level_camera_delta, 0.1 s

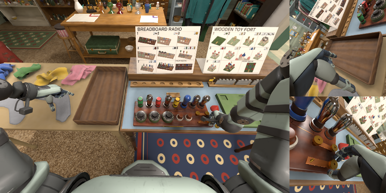R 379 585 260, 0 100 0, 52 0 85, 33, tips 12 17 104, 20 62 105, 5 62 105, -8 34 54. L -373 422 282, 0 100 0, -52 0 -86, 61, tips 12 11 103, 13 -89 104, 5 -36 62, -9 -34 55. Base. Camera 1397, 0 80 59, 100 -1 0

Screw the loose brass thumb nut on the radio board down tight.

R501500501500465500499t500500500i500500500m500500500r500500502 L500500500500500500501t500500500i500499500m500500500r500500500 B500500500
